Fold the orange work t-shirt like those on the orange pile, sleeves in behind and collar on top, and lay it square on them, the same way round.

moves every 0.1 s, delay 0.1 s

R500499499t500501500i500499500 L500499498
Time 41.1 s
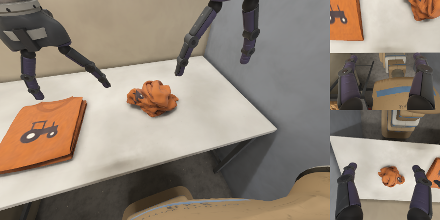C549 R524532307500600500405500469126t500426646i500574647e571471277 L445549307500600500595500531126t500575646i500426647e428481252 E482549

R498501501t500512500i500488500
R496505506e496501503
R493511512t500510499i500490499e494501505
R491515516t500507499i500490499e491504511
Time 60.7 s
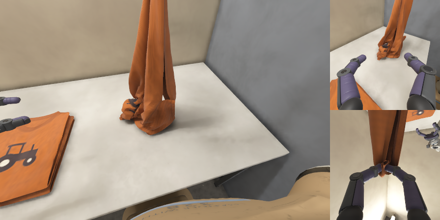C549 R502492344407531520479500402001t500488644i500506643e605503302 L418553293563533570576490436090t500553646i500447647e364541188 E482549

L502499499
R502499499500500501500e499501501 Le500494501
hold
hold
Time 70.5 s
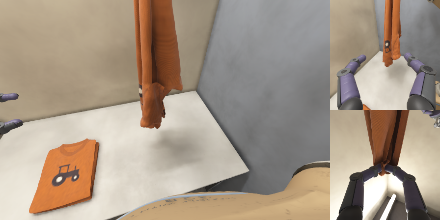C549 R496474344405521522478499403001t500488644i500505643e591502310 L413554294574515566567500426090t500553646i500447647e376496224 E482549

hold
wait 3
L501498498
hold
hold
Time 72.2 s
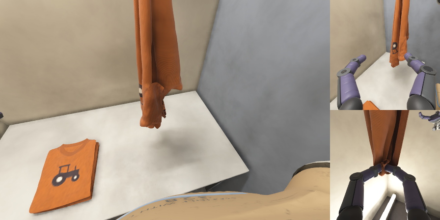C549 R496474344405521522478499403001t500488644i500505643e591501310 L404548295565512575575503434090t500553646i500447647e375496215 E482549

L472483498504489497500e494509468
L473484497504489495500e494513468
L473484497504489494500e493518468
L473485498505489493500e493522467
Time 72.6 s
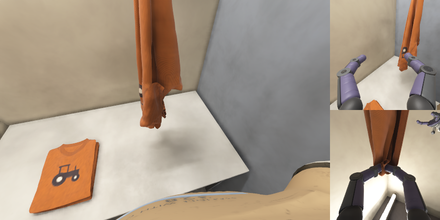C549 R496474344405521522478499403001t500488644i500505643e591502310 L391542295553504585585501447090t500553646i500447647e373500201 E482549

L475486499505490491500e493526470
L477487500505491489500e492531473
L482487503505493488500e492534479
L487488506505495488500e492537485
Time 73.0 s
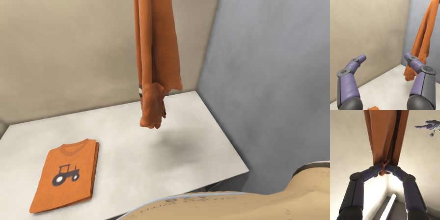C549 R496474345405521522478499403001t500488644i500505643e591502310 L380537295541491591591492459090t500553646i500447647e370511188 E482549

L492488510505497487500e491541491
L499487514504499487500e491538499
L506485519504502487500e490539508
L513482522503505488500e490535515
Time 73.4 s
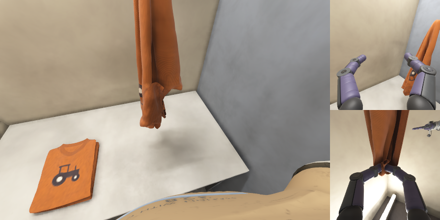C549 R496474345405521522478499403001t500488644i500505643e591501310 L376532300535479591590479461090t500553646i500447647e366526184 E482549

L521479525503507490500e491530524
L529476526502509492500e492525529
Re499500500 L535473526501510494500e493519534
L542468525501511496500e494512538
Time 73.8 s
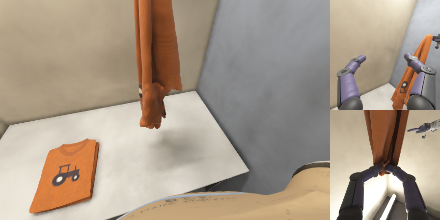C549 R496474345405521522478499403001t500488644i500505643e592502310 L384524310540470586581467451090t500553646i500447647e363540193 E482549

L550463524500513499500e495502544
L554462521499513502500e497493544
L555463516499512505500e500486542
L557463511499511508500e504480539
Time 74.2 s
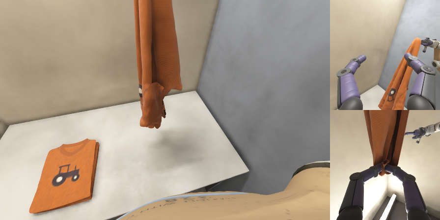C549 R496474344405521522478499403001t500488644i500505643e592502310 L406509322556470577569465436090t500553646i500447647e361541209 E482549

L555466506499509509500e506475536
L555468502499507511500e508470531
L553470499499506512500e511465528
L548474497499505513500e512464522
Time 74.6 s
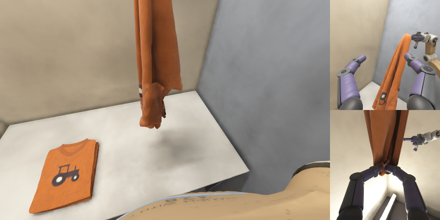C549 R496474344405521522478499403001t500488644i500505643e592501309 L430496325569480569564474428090t500553646i500447647e363531223 E482549

L543478495499503513500e514464518
L539481494499501513500e515465514
L534485493500500513500e515468510
L529487493500499512500e515470507
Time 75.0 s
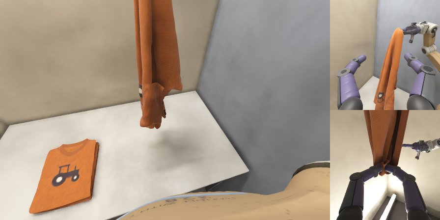C549 R496474344405521522478499403001t500488644i500505643e591502309 L447489324575495566565485426090t500553646i500447647e368516231 E482549

L524489494500498510500e515473504
L520490494500498509500e514476502
L516492494501498508500e512480501
L512494495501498507500e510484501
